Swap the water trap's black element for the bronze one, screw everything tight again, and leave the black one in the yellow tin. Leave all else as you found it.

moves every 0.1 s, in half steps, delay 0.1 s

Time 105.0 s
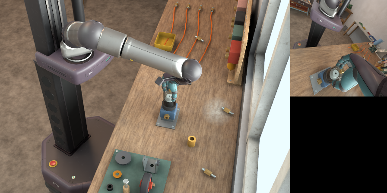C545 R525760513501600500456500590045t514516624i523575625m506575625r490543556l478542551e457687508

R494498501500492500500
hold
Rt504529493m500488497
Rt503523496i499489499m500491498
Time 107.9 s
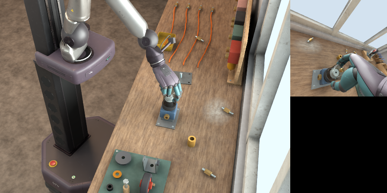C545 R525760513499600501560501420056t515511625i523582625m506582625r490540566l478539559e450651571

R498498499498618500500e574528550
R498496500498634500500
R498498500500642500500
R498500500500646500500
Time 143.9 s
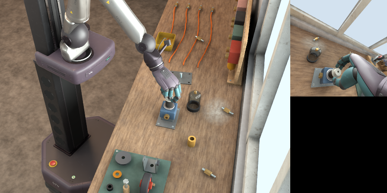C545 R525763513499600501575501434032t515524624i524571625m506570625r490541566l479539559e446651562

R500498500500570500500
R500498500500586500500
R500498500498604500500
R500498500498622500500
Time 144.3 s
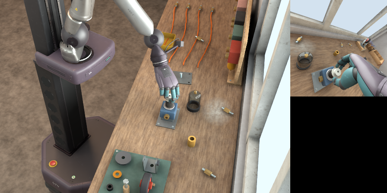C545 R525763513499600501541502409032t515524624i524571625m506570625r490541566l479539559e454652573

R498498500498638500500
R498500500500646500500
R499500502500648500500e610568504
R499502502502648500500
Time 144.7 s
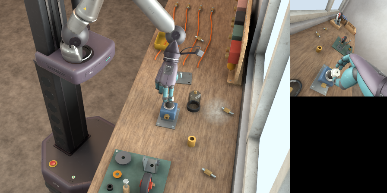C545 R525762513500600500464500407032t515524624i524571625m506570625r490541566l479539559e469660581

R498502500502650500500
R498504500504650499500
R499504502504636499500
R498502500504608499500
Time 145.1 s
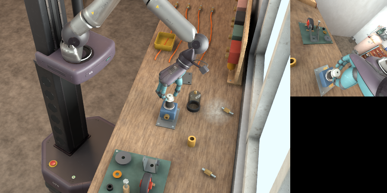C545 R526762513501600498402500478032t515524624i524571625m506570625r490541566l479539559e489675575

R496502501504572499500
R496502501504538499500
hold
R498500500
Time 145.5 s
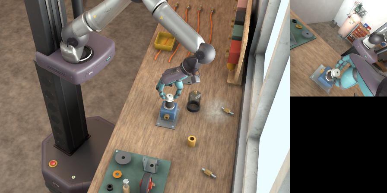C545 R526763513500600499400500509032t515524624i524571625m506570625r490541566l479539559e493679570

hold
hold
R498500499502496500500t500505500i500490500m500495500
R498498499500492500500
R498498499500478500500t499505500i500495500m500495500
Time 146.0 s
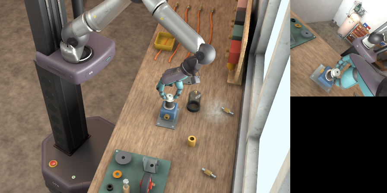C545 R526763513500600500400500509026t516526624i524566626m506568626r490541566l479539559e493679570

R498498500500460500500t499504500m500495500
R498500500500424500500t500504500m500499500
R498500500500388500500t500506498i499494498m500496498
R498498500500364500500t502519493i498488496m500490495r500500497l500501498
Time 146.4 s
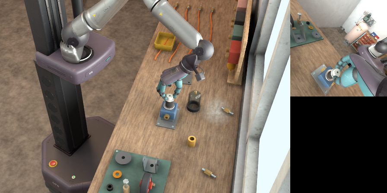C545 R526763513500600500402500480021t515529625i524565626m506566626r490541566l479539559e491677573

R498498500500354500500t503529488i497482494m500483492l501500497
R498498500500350500500t504532486i497481493m499482491l501500497
R498498500500350498500i498482494m499481491r500500497l501500498
R499498502500350498500t505532486l500500498
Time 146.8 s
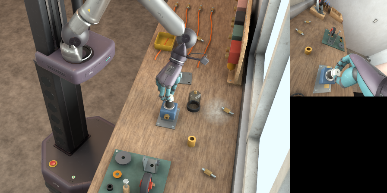C545 R525763513500600501450501413018t514531624i523563625m505565626r491541563l479539557e478665581

R499498502500354498500r499500497l500500498
R499498502500368498500t506530487m500483492r499500497l500500498
R499498504500382498500t506528488i497485494m500484493l500501498
R497498505500402500500t505526490i497485495m501485494r500501497l500501498
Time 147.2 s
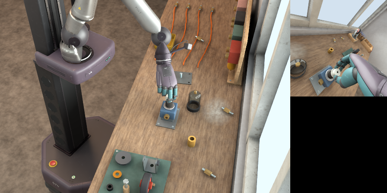C545 R525763513499600501531501405017t514531624i525562625m505565625r490540560l479539554e460655578

R497498505500420500500t505524491i497486495m501486494l500501498
R499498502500436500500t505523491r500501498l500501498
R499500504502444500500t505521492m500486494r500501498e460494436
R499500504502448500500i496487495l500501499
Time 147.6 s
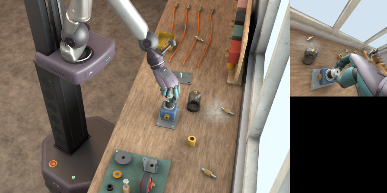C545 R525763513499600500571500430018t514532624i525563625m506566626r490541557l478541552e450651568

R497500505502450500500t506520493m500487494r500501499e458502430
R497500503502452500500i497487496r500501499
R497500503502448500500t506522492i497485495m500486494e458510420
R497500505504442501500t505524491i497484495m500485494
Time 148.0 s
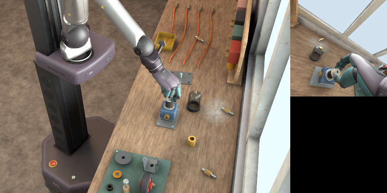C545 R525763513499600498590500457018t515532624i524564626m506565626r490543556l478542551e441652554

R497500505504438501500m500485493e458522411
R497500505504424501500t505525490i497483494
R497500505504402501500
R497500505504378501500
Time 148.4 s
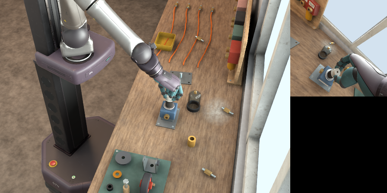C545 R525763513499600498600500491018t514532624i524563626m505565626r490543556l478542551e435654542

R497500503504362501500t506524491
R497498503504356501500e520598372
R497498503503354503500
R495498503501352504500
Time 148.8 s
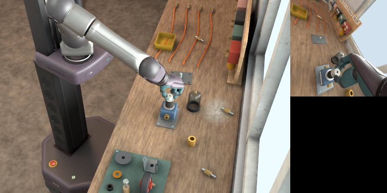C545 R526762513501600499576500565018t514531624i523563626m505565626r490543556l478542551e431668519

R495498503501352504500t506524491i498485495m501486494
R494500501501352504500
R494500501501352504500
R494500501501368504500t506523491m500487494
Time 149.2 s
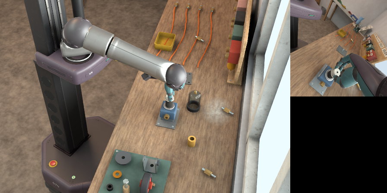C545 R526762513501600499499501600018t514531624i524562625m506565626r490543556l478542551e445683507

R494498499501396504500
R494498499499432502500t506522492i497487495
R494498499499464502500
hold
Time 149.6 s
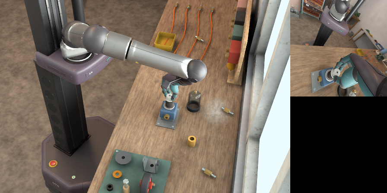C545 R526762513501600500443500582018t515530624i524562625m506564625r490543556l478542551e459691507

Rt506524491m500488495
hold
Rt506525490i498486495
R495498497500504500500t503513497i499493498m500494498
R495498497500508500500t500499500i499500500m501500500
R493498498500518500500t500498500i500502500m500502500
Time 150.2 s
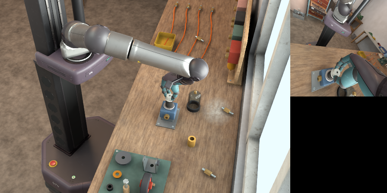C545 R526762513500600500440500580018t515530624i524562625m505564625r490543556l478542551e461691507

R495498497500530500500t501496500i500504500m500504500
R496500499500560500500t501494500i500507500m500507500r500499502l500499501
R496500501500596500500t501495500m500505500r500498506l501497503
R496498501500628500500t500497500m501502500r500499504l500499504
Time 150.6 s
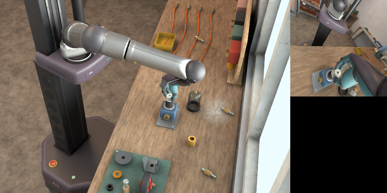C545 R525762513500600500454500589027t515526624i524567625m505568626r490542556l478542551e458690507

R496498499500644500500r500499503l501499503
R496496501501648498500r500499505l500501504
R498498500501650498500t500501500l501499505
R499498502501650498500r500500504
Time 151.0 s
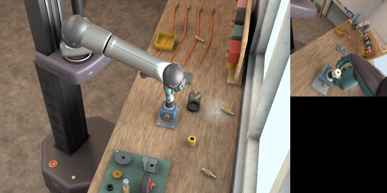C545 R525763513499600499529501596033t515523624i524570625m506570626r490540561l478540555e442680509

R498498500501650498500
R497498503500646498500r500500501
R496500501500642498500
R497500503500626498500
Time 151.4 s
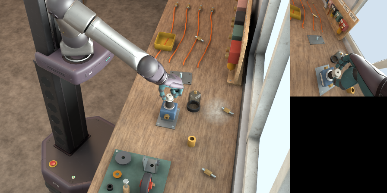C545 R525762513499600500592501539032t515523624i524570625m506570626r490540565l479539559e431664524

R498498500500602498500
R498496500500582498500e545464608
R498496500500568498500
R498496500498560499500e542484587
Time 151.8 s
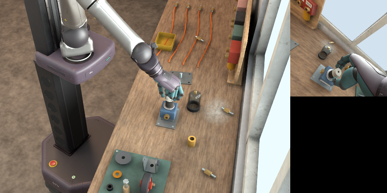C545 R525763513499600501595501470032t515523624i524570625m506570626r490540566l479539559e439652549

R500496500498552499500
R499496502500550500500
R499496502500550500500e543498574
R499496502500552500500
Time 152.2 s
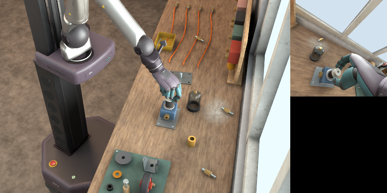C545 R525763513499600501581501442032t515523624i524570625m506570626r490540566l479539559e447651563

R498496500500554500500e537504559
R500498498500562500500
R500498498500578498500
R500498500498592499500
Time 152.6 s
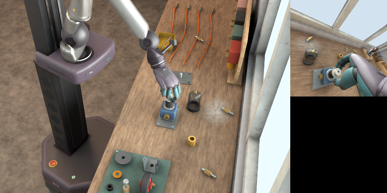C545 R525763513499600501558502418032t515523624i524570625m506570626r490540566l479539559e454652573

R500498500498612499500e574532558
R500498500498630500500
R500500500500642500500
R499500502502648500500
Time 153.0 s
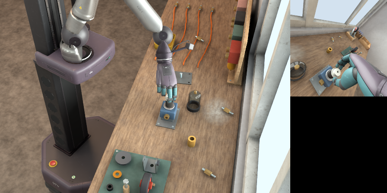C545 R525762513500600500495500400032t515523624i524570625m506570626r490540566l479539559e468659582

R499502502502648500500
R499502502502650500500
R499502502502648500500
R498502500504646499500
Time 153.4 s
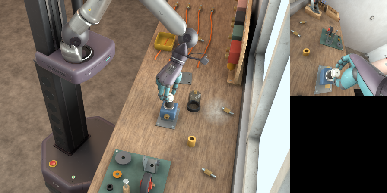C545 R525762513501600499427500431032t515523624i524570625m506570626r490540566l479539559e481668582

R498502500504622499500
R498502500506592499500
R498502500504554499500
R496502501504526499500
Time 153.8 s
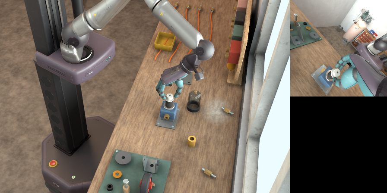C545 R526762513500600498400500499032t515524624i524570625m506570626r490540566l479539559e493679574

hold
hold
hold
R498500499500496500500t500504500i500495500m500494500
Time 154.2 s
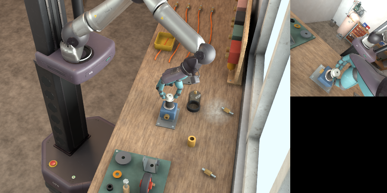C545 R526762513500600500401500510032t515524624i524570625m506570626r490540566l479539559e494680571

R498500499500490500500t500510500
R498498500500478500500t500504500i500495500m500494500
R498498500500460500500t500504500i500494500
R496498501500424500500t500500499i500499500
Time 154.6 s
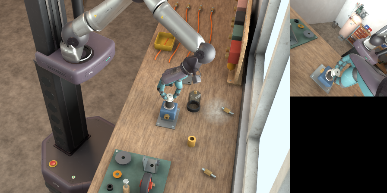C545 R526762513500600500400500499022t515529624i524565626m506566626r490540566l479539559e493679573

R498498500500388500500t501513496i499494498m500492496r500500499l500500499
R498498500500362500500t503526490i498488495m499486493r500500497l500500497
R498498500500352500500t504534486i498483494m499482491l501500497
R498498500500350500500t504532486i498484494m499481491r500500497
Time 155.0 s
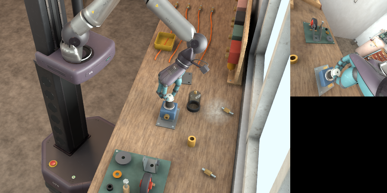C545 R525763513500600500418500443019t515531623i523563625m506566626r490540564l479539558e487672580

R498498500500350498500r500500497l501501497
R498498500500352498500
R499498502500356498500r500500497
R499498502500372498500t505531487r500500497l500500498
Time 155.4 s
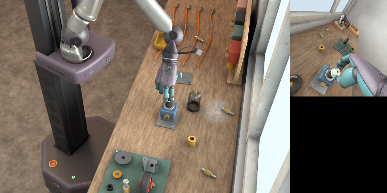C545 R525763513499600501503501400018t514532623i524563625m506566626r491540560l479540554e464657581

R499498502500388498500t505529488l500500498
R499498502500406500500
R499498504500422500500t505527489i497486495m500482492r499501498l500501499
R499498504500436500500l500501499
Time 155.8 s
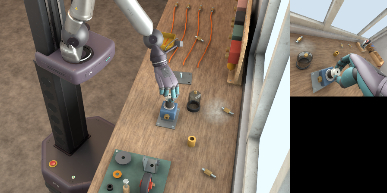C545 R525763513499600500559501419018t514532623i524563625m506566626r490540558l479540552e453652572

R499498502501444498500t505526489m500483492e458492436
R499498502502448500500t505526490r500502499l500501499
R499498502502450500500
R499498504502452500500e459504426
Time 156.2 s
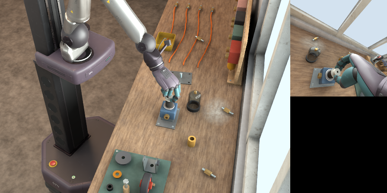C545 R525763513499600499580500440018t514532623i524564625m506566626r490542556l478541551e447651564

R497498505502450500500
R497500505504444501500e460514419
R497498503504438501500e461520415
R499500504504426501500
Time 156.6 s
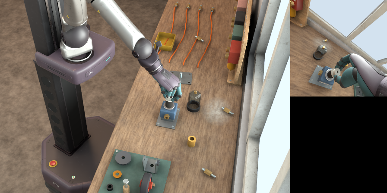C545 R525762513499600498594500467018t514532623i524564625m506566626r490542556l478542551e440652552

R499500504504404501500
R497498505504382501500
R497498503506366501500
R497498503504358501500t507526489m499482491r500501499e513592369
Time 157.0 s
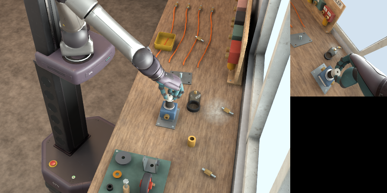C545 R525762513499600498594501534018t513532624i523564625m506566626r490542556l478542551e432662527

R497498503504354501500
R497498503502352501500
R497498503503352503500t506528488i498485495m501482492
R495498503501350504500
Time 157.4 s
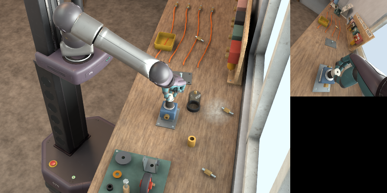C545 R526762513501600498545501589018t515531624i523564625m504565626r490543556l478542551e437673513

R495498503501352504500t505530487i498484494
R494498501501362504500
R494498501501390504500t506529488i498485495
R494498499501424504500
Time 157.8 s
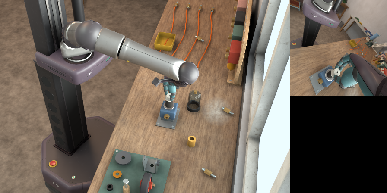C545 R526762513502600499463501593018t514531624i523563625m506565626r490543556l478542551e454687507

R494498499501460504500t506528489i498486495m499483492
hold
Rt506526490i498487496m499484493
Ri498488496
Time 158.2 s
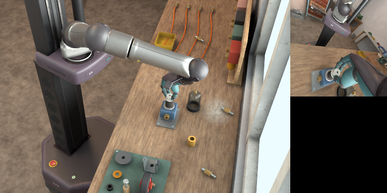C545 R526762513501600500441500580018t514531624i524563625m505565626r490543556l478542551e461690508

R494498499498502500500m500485493
Rt506525490
Rt505525491
hold
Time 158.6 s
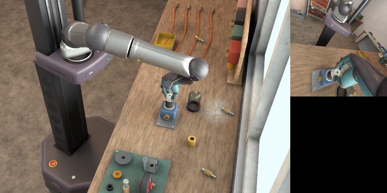C545 R526762513501600499440501580018t514531624i524563625m505564626r490543556l478542551e461690509

Rt503515496i499493498m501491497
R495498497500506502500t501503500i500499500m500499500
R495498497500514502500t500499500i500502500m500502500
R495500497500528500500t500497500i500504500m499504500
R496500499500552500500t501493500i500507500m500507500r500499501l500499501
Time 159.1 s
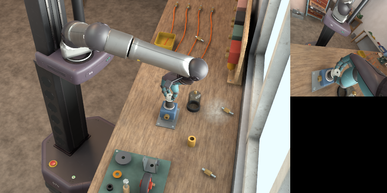C545 R526762513500600499443501582021t513529624i524565625m505565626r490543556l478542551e460689508

R494500501500590500500t502493500m501505500r500499502
R496498501502622500500t501496500i500503500r500499505l500498505
R496496499501642498500m501500499r500499504l501499504
R496496499501648498500t500501500r500499506l501498504
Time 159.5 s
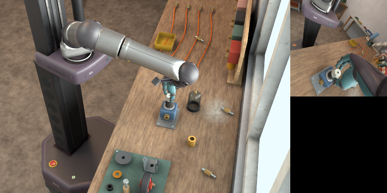C545 R525762513500600499493501600033t515522624i524570625m506571626r490542559l478540554e448683508

R496498501501650498500r500499505l501499504
R499498502502650500500r500499505l500500504
R499498502501650498500r500500502
R498498500501648498500r500500501
